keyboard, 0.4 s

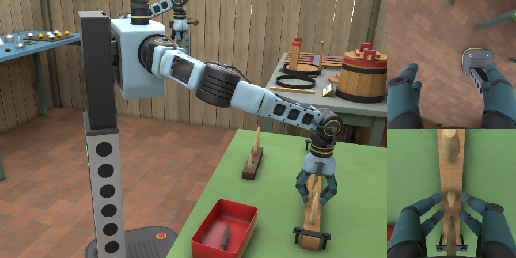R 350 583 936, 0 100 0, 95 0 -30, 28, tips 18 -22 131, 19 22 131, -19 22 131, -19 -22 131. L -60 337 1818, 0 100 0, 31 0 -95, 112, tips 19 66 131, 19 -66 131, -19 -66 131, -19 66 131. Base. Camera 642, 1 38 93, 100 -1 0

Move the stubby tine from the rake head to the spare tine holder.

R> x8 thumb 0 3 0 index 0 -4 0 middle 0 -5 0 ring 0 5 0
